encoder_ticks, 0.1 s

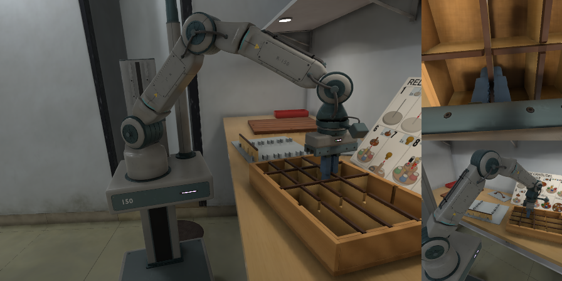R joints -52 39 0 83 0 58 51, 417 465 41, 0 1 -100, 2 -100 -1, 5. Torso joints 408. Base. Camera 900 85 313, -95 17 -27, 20 98 -6
1455,2486,2054,2989,2046,2711,2633,5,408,0,0,2048

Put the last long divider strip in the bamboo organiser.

1454,2497,2053,2992,2045,2701,2634,0,408,0,0,2048
